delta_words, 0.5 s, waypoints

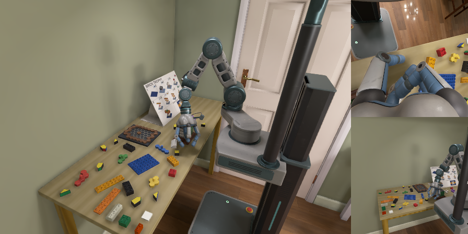R 89 638 900, 9 84 -54, -99 0 -16, 38, tips 0 -28 158, -23 0 97, 0 29 158, 14 0 131. Base. Camera 701, 2 47 88, 100 -4 0

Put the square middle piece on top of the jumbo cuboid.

R left 17 up 2 near 4 tipaway 6 cw 30 open 1t500500500i499500501m500501501r503500497 B500500500
